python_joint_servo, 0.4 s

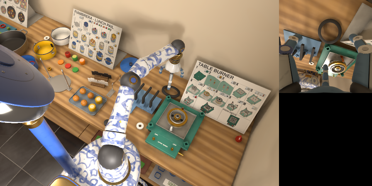R joints -24 67 -68 49 59 92 79, 667 22 1029, -3 2 -100, -16 -99 -1, 134, tips 0 -75 147, 65 38 147, -64 37 147. Torso joints 585. Base. Camera -162 -278 2079, 49 31 -81, 54 -84 1
arm.servo_j([-0.425, 1.170, -1.184, 0.856, 1.024, 1.602, 1.386])
arm.gripper.move(0.134)
arm.move_thumb(0.000, -0.075, 0.147)
arm.move_index(0.065, 0.038, 0.147)
arm.move_middle(-0.064, 0.037, 0.147)
torso.move(0.585)
base.move(0.000, 0.000, 0.000)

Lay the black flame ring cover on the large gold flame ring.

arm.servo_j([-0.414, 1.176, -1.155, 0.834, 0.996, 1.616, 0.883])
arm.gripper.move(0.122)
arm.move_thumb(0.000, -0.070, 0.147)
arm.move_index(0.059, 0.034, 0.147)
arm.move_middle(-0.058, 0.034, 0.147)
